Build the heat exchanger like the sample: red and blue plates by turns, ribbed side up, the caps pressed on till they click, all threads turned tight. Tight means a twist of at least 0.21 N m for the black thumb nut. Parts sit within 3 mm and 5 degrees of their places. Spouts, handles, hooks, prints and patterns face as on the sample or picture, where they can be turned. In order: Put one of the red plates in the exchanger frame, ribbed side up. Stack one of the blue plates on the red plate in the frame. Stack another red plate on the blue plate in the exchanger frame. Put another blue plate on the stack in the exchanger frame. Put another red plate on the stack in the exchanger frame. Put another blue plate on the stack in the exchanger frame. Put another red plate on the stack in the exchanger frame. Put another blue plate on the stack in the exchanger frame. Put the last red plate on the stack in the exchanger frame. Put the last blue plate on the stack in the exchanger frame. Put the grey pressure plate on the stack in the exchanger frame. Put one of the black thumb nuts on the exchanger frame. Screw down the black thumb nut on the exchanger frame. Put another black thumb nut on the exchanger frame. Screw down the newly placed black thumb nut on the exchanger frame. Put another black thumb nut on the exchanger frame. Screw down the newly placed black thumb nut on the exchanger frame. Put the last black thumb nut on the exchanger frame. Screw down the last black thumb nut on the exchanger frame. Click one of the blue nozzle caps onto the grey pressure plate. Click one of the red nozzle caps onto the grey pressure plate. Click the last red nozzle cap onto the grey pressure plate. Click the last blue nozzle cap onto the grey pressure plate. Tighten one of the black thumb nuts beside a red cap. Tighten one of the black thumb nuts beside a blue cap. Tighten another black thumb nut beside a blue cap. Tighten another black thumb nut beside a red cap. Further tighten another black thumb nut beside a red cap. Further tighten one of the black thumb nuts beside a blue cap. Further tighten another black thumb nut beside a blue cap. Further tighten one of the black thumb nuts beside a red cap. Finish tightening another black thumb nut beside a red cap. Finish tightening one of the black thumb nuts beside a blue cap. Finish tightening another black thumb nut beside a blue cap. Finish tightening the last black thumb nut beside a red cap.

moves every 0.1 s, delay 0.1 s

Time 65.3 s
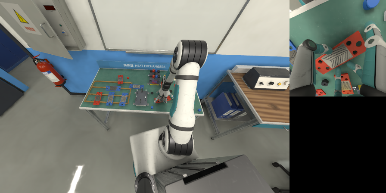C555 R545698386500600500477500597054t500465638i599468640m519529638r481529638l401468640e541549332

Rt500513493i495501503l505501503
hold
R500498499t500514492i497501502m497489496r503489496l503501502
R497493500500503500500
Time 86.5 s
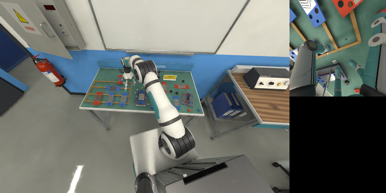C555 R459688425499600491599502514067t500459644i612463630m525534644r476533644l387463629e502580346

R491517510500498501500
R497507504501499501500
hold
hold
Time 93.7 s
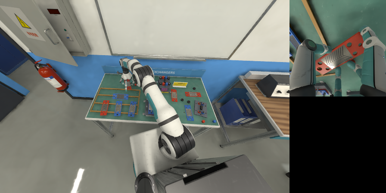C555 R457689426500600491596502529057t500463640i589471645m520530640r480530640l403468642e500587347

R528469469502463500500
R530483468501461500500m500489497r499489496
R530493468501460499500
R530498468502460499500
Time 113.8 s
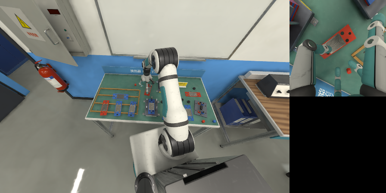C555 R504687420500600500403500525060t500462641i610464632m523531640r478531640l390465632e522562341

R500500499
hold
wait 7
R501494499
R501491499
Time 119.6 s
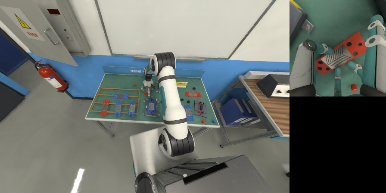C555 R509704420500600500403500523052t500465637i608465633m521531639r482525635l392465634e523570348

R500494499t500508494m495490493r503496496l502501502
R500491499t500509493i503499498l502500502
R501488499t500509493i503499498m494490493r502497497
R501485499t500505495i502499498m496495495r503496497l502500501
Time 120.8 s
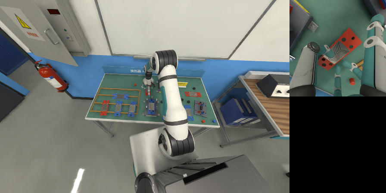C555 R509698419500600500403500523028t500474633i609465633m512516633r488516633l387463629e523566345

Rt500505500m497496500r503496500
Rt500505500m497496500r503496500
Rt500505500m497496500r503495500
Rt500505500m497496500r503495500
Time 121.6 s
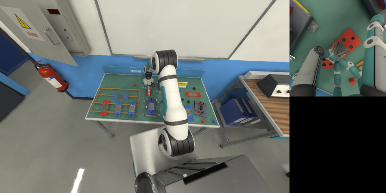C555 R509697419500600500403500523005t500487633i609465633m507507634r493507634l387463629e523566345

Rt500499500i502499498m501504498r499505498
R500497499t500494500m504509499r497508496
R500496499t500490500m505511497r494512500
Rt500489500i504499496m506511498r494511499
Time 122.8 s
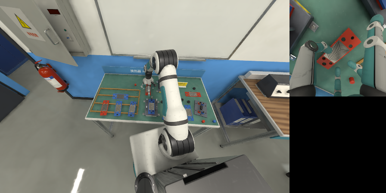C555 R509697419500600500403500523059t500463639i609465633m522530639r478530639l387463629e523566345

Ri502499498
hold
hold
Ri504499496
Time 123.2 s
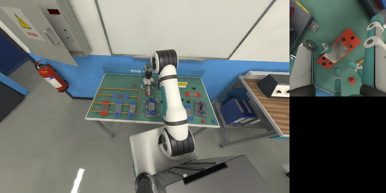C555 R509697419500600500403500523060t500462640i609465633m522531640r478531640l387463629e523566345

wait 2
R501492499i502499498
R501484499500498500500
R501481500500492499500
R501484500500487499500i504499496
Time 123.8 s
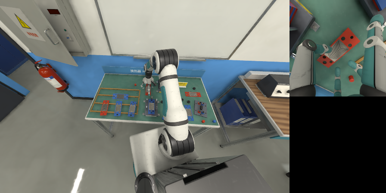C555 R509693419500600500402500522060t500462640i609465633m522531640r477531640l387463629e524564343

R501497500500488499500
R501511500499492499500
R501517500499496500500i502499498
R501514500
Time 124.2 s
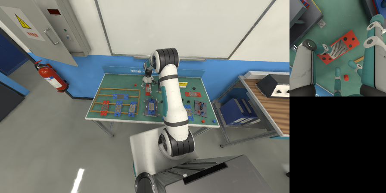C555 R509692420502600499400502506060t500462640i609465633m522531640r477531640l387463629e523564343

R501507499
Ri504499496
hold
hold
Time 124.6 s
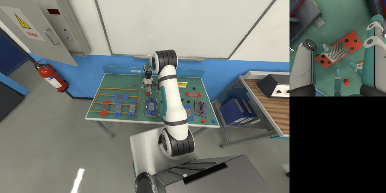C555 R509696419502600499400502505060t500462640i609465633m522531640r477531640l387463629e523566345

Ri502499498
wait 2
Ri504499496
hold
R501500499
R501506500501500501500
R501513500
R501514499501500501500
R500511500
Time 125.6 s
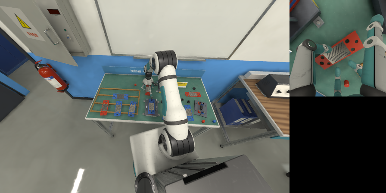C555 R509699420501600500400501505060t500462640i609465633m522531640r477531640l387463629e523568346

R500509499
R500507499
R501504499
R501503499
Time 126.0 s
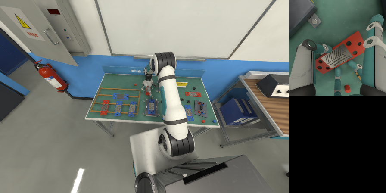C555 R509704420500600501400500505060t500462640i609465633m522531640r477531640l387463629e523570347

hold
hold
Rt500505498m498496499r502497499l501500501
Ri502499498m497496499r503497499l504501504
Rt500505498i501500499l505502504
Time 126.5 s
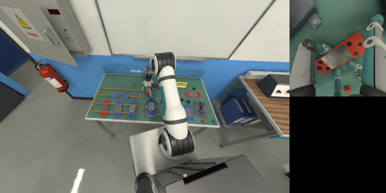C555 R509704420501600501400501505060t500462640i609465633m522531640r478531640l387463629e523570348

Rr502497499l504501503
Ri500500499m498497499l502501502
R501501499l503501502
hold
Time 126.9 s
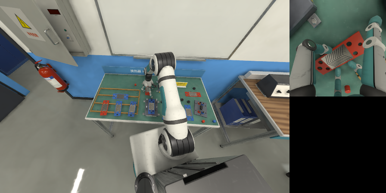C555 R509704420500600501400500505058t500463639i606466635m522530639r479530640l392465633e523570348

R501500498
R501499498
R501498498
R501496499
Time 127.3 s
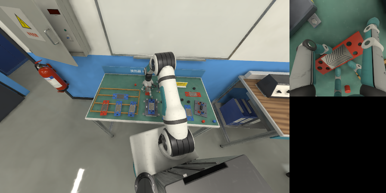C555 R509704420500600501400500505056t500464639i604466637m521530639r479530639l395466635e523570347

R501493499t500503498i504499497m498497498r502497498l501500501
R501488499t500504498i503499497m498497498l502501502
R501484499t500505497i502499498m498496498r502496498l503501502
R501486499t500507497l503501503
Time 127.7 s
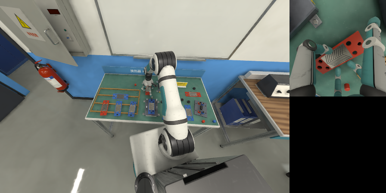C555 R509701419500600501400500505054t500465638i606466636m520529639r480529639l396466636e523568346

R500492500t500507496i496501503m498495498r502495498l503501502
Rt500508496i495502504l504501502
Rt500509495i494502504m498493497r502494497l502500501
R501499499t500510495r502493497l503501502
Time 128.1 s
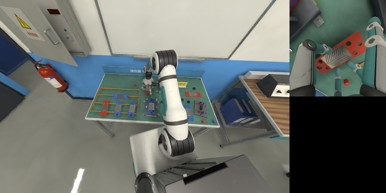C555 R509698420500600501400500505054t500465638i604466637m520529639r480529639l400467639e523566345

R501496499i496501502m497492497r503493497l503501502
R501489499t500511494i495501503m497492496r503492496l505502503
R501477496t500512494i495502503m497491496r503491496
R502461491t500513493i495502503l504501502
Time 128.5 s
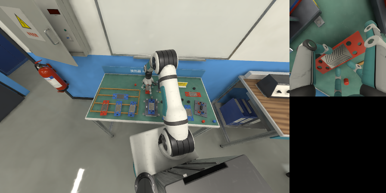C555 R509696420500600501400500505054t500465638i598468640m520529638r480529638l403468641e523565344

R503454479i495502502m496490495r504490496l504501502
R505460460
R507473444499500500500t500514492i497501502m496489495l503501502
R508487435
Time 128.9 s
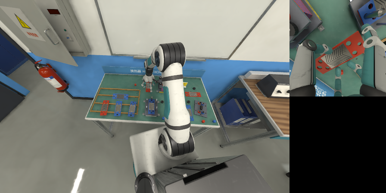C555 R510679410500600501400500505054t500465638i592470643m520529638r480529638l407470643e525551332

R508497432i498501501l503501501
R507500432499501500500
R507499437
R507499445
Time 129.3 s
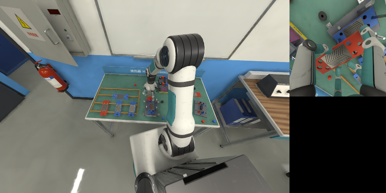C555 R513676382500600501400500506054t500465638i590471645m520529638r480529638l411471645e528538315

R506500459
R503500476m497489495r503489495
R502500489
hold
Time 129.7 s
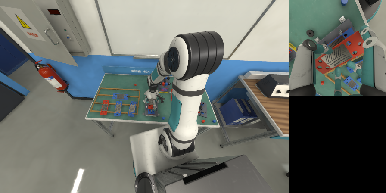C555 R515676364500600501400500506054t500465638i589471645m520529638r480529638l411471645e530533304

hold
hold
hold
hold
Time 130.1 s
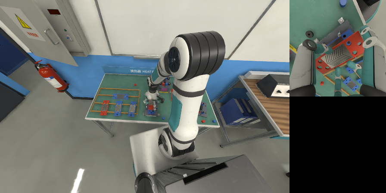C555 R515677363500600500400500506054t500464638i589471645m520529638r480529638l411471645e530533303

hold
Rt500515492m498488495r502489496
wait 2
R500503499500500501500
R500507498
R501507499
R501506499
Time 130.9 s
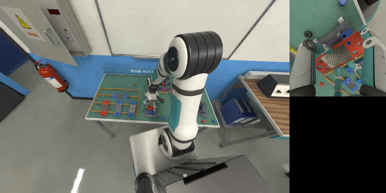C555 R515679363500600500400500506054t500464638i589471645m520529638r480529638l411471645e530533305

R501506499
R501506499
R501506500t500515491m499488495r501489496
R501508500
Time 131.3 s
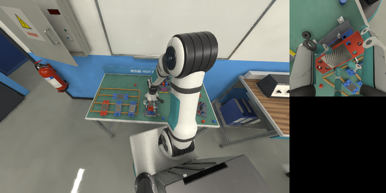C555 R515682363500600500400500506054t500464638i589471645m520529638r480529638l411471645e529535307

R501512499
R501515499
R501518499
R501518499
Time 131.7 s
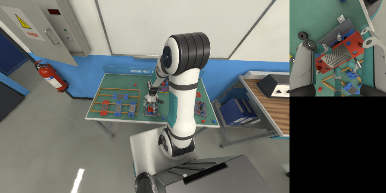C555 R515687363499600500400499506054t500464638i589471645m520529638r480529638l411471645e528537312

R501517499
R502516499m500487495r500488496
R502511499
R502506499
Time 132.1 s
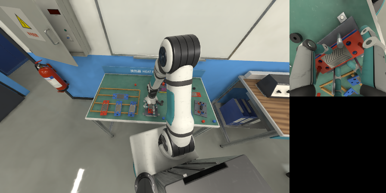C555 R515695363500600500400500506054t500464638i589471645m520529638r480529638l411471645e526541319

hold
Rt500512494m500491497r502493498
Rt500504498m500497499r500497499
Rt500500501m500500501r500500501
Rt500499501m501501501r499501501
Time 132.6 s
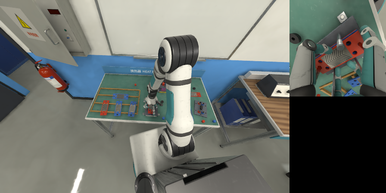C555 R515696363500600500400500506054t500464638i589471645m520529638r480529638l411471645e526541320

Rm501501502r499501502
R501500499t500499501m502501502r498501502
Rt500498502i502499499m502501503r498501503l498500499
Rm502500503r498501503
Rt500498502m502500502r498500502
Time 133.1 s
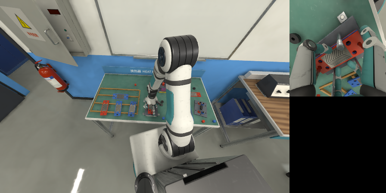C555 R515696363500600500400500506058t500464639i590471644m520532641r479531641l411471645e526541320

Rt500498502m502499501
R502500499
Rt500497501
Rt500498501r499498500
Rm502498500
hold
R502499499t500502498i522493485m502498498r499499498l478493485
R502493499t500504498i521493486m501499500r499499500l478493486
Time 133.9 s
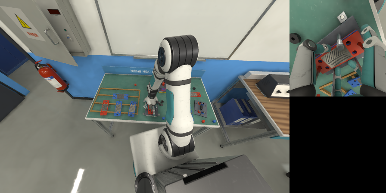C555 R515696363500600500400500506063t500460642i595469642m522532642r478532643l405470642e526541320

R502483499t500507497i514495490m499497499r501497499l485495490
R502467499t500509497i497501502m497494499r503494499l502500502
R501456499t500507497i494502505m497493498r503494498
R501461499i494502505m499495498l506502505
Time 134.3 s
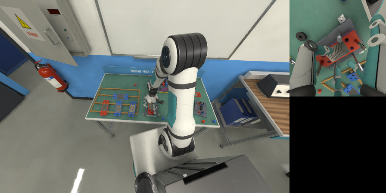C555 R515686363500600500400500506053t500468639i607465634m519530642r480530642l392465634e527538313

R500473499t500501499i494502504r500498499l506502505
R492487499t500492503i508497493m504504500r496504500l492497493
R480495498500501500500l492497493
R462499497t500493502i509497493r497504500l491497492
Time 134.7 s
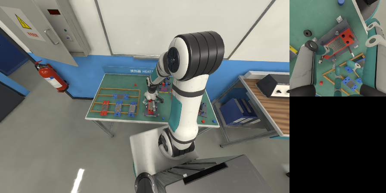C555 R512677363500600500400500506053t500466639i606465635m521528640r479528641l393465635e529533303

R446500494500501500500i504499496m501502500
R436500493500502500500
R435500492i501500499
R442507493500501501500
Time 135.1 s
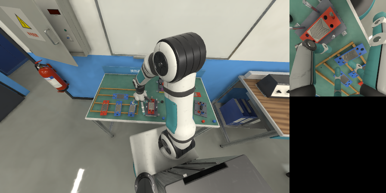C555 R488677361501600500400501509060t500461640i612464629m522531640r477531641l387463629e521535304

R453516494
R470528497
R485536499500501501500
R496530499
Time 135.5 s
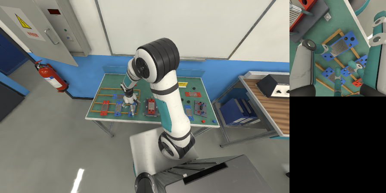C555 R471686359501600500400501509061t500461640i613463629m522531640r477531641l387463629e509540310

R500518499
R501507499
hold
hold
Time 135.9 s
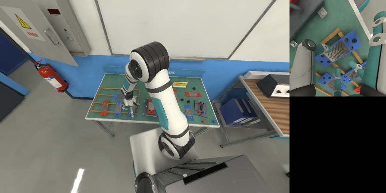C555 R470693358500600500400500510061t500461640i613463629m522531640r477531641l387463629e504545315

hold
hold
R502499500
R502499501
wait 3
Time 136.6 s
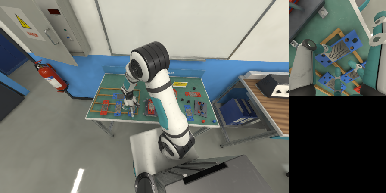C555 R470693359500600500400500510061t500461640i613463629m522531640r477531641l387463629e505545315

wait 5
R501507499
R501514499
R501515499
R501511499500499501500
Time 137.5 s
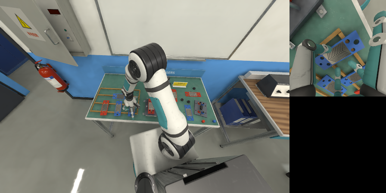C555 R470697359500600500400500510061t500461640i613463629m522531640r477531641l387463629e503547317

R501508498
R501506499500500500500
R501504500
R501503499
